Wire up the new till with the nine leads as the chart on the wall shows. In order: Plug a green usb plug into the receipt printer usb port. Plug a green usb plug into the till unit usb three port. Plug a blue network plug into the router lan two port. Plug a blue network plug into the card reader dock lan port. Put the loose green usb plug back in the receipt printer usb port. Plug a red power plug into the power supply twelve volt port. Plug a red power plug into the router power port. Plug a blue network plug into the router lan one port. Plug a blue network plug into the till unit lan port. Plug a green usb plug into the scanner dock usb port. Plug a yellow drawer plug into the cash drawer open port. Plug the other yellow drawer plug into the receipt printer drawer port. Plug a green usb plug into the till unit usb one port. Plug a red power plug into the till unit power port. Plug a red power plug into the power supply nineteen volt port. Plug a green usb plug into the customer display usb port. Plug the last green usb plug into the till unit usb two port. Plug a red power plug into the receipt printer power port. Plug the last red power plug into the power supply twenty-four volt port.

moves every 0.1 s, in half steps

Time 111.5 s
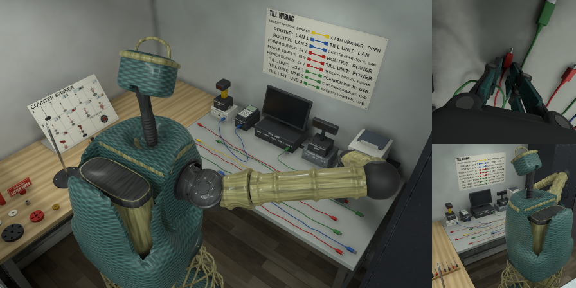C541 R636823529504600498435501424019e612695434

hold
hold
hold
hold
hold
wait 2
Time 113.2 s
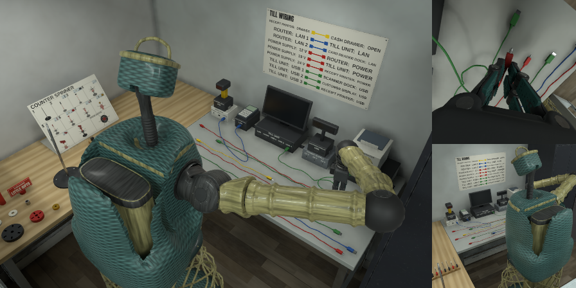C541 R626796518505600499456501410011e605698406

R491426515498462500500
R484448529498460500500
R473478546498460500500
R462504562498462502500
R458524574500462500500e513460587
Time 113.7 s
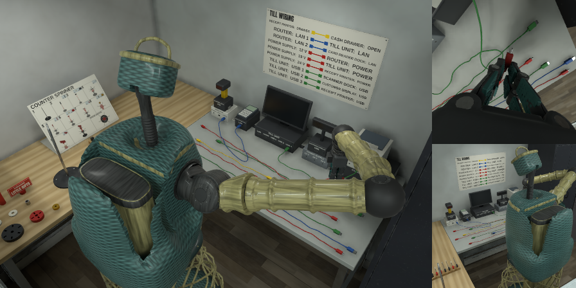C541 R620786527505600499490499400011e605687415

R455534577502462500500e515474591
R453538577502462500500e512478595
R451538581502460500500e510480601
R451538581502460502500e506488601
R453536581502462502500e504494598
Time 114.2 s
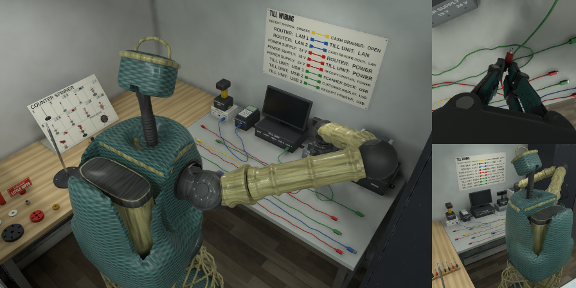C541 R608796549505600500527499404011e608680443

R455536579502462500500e502502598
R455538579502462500500e500506596
R459540578502462500500e498512592
R466540572502462500500e497516584
R476542565502464500500e498526574
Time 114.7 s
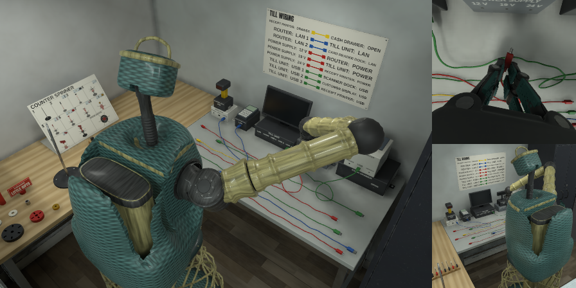C541 R598806569504600501557499418011e608682470

R489544557502468500500
R503542546502474500500
R510536533502480498500
R507520516
R504504504502498500500
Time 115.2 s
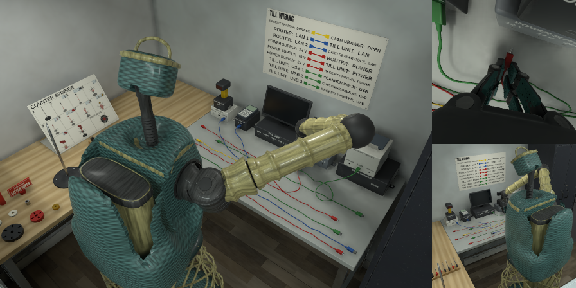C541 R597817581504600503575499434011e608688483

hold
R500498500
R500500504
R503500514500498500500
R507500524
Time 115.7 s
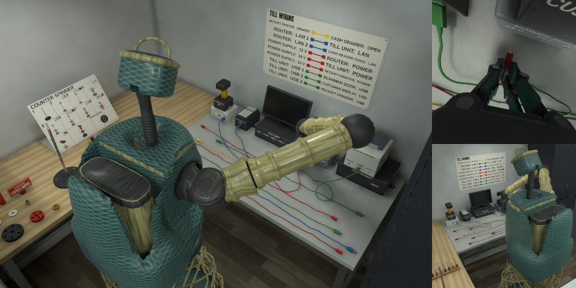C541 R597817582504600503576499435011e608689484

R510500527e499512516
R513500523
R513500519500498500500
R511498519
R511498521
